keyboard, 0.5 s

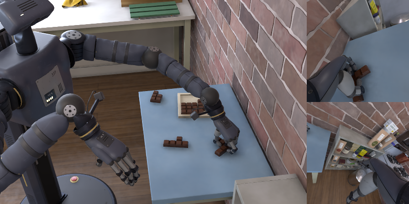R -132 751 704, 0 100 0, 90 0 -43, 96, tips 15 -12 123, 21 106 124, 4 106 125, -13 107 122, -28 104 102. L 235 1020 1041, 0 100 0, -66 0 75, 17, tips 17 -25 106, 17 -69 108, 6 -43 74, -10 -40 66, -21 -39 60. Camera 1022, -3 60 80, 100 4 0

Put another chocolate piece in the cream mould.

L> x9 thumb 0 -4 -1 index 1 8 0
